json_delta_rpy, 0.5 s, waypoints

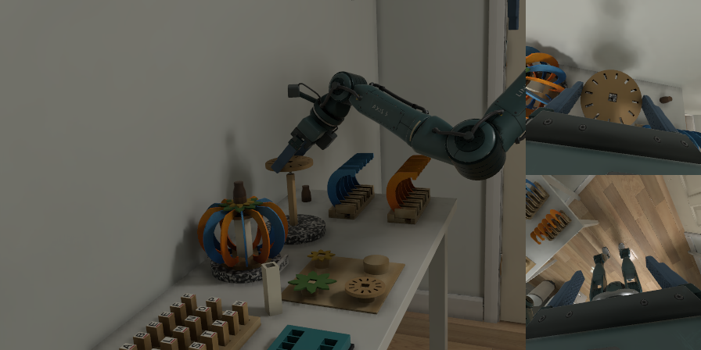R 345 -72 406, 0 0 -100, 0 -100 0, 110. L 577 487 170, 63 26 -73, 39 -92 0, 103. Base. Camera -425 1373 518, 75 -61 -27, -64 -76 -8

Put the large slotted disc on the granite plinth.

{"right": {"position": {"x": 0.0, "y": -0.1, "z": 0.0}}, "left": {"position": {"x": -3.6, "y": 1.6, "z": -73.7}, "rotation": {"roll": 0.2, "pitch": -0.5, "yaw": 0.0}, "grip": 0.88}, "base": {"forward": 0.0, "left": -0.1, "turn_left": 0.0}}
